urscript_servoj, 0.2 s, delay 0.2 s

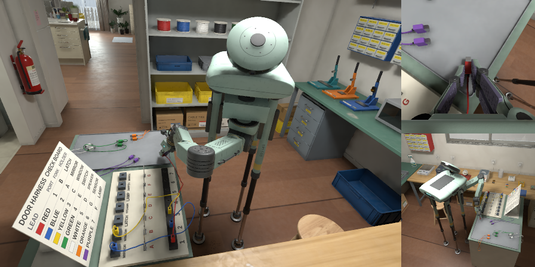R joints 21 104 97 143 110 49 -46, 143 -402 54, -32 -42 -85, -80 60 1, 13. Torso joints 613. Base. Camera 1156 -108 861, -84 -8 -54, -13 99 7
servoj([0.3583, 1.8216, 1.6937, 2.4885, 1.9218, 0.8610, -0.8112])
rq_move(227)
set_torso([0.613])
set_base([0.000, 0.000, 0.0000])

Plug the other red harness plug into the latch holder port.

servoj([0.3248, 1.9021, 1.3280, 2.3634, 1.2284, 1.1575, -0.5453])
rq_move(255)
set_base([0.000, 0.000, -0.0001])
